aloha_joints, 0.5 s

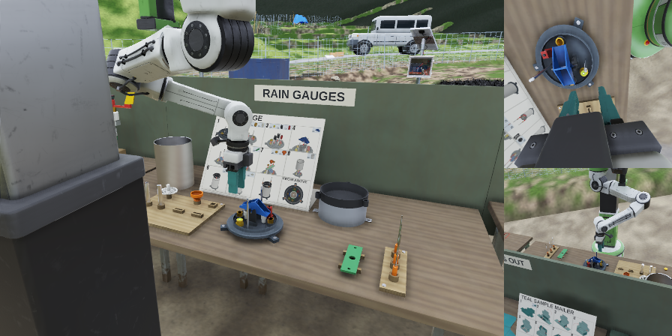R joints -75 83 121 126 -63 -72 36, 594 85 151, 0 4 -100, -100 5 0, 39. Torso joints 542. Base. Camera -290 -314 548, 88 35 -33, 36 -93 0
[-1.316, 1.440, 2.110, 2.191, -1.107, -1.262, 0.624, 0.42, 0.542, 0.000, 0.000, 0.000]

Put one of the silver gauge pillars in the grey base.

[-1.316, 1.440, 2.110, 2.190, -1.107, -1.261, 0.624, 0.42, 0.542, -0.053, 0.045, -0.002]
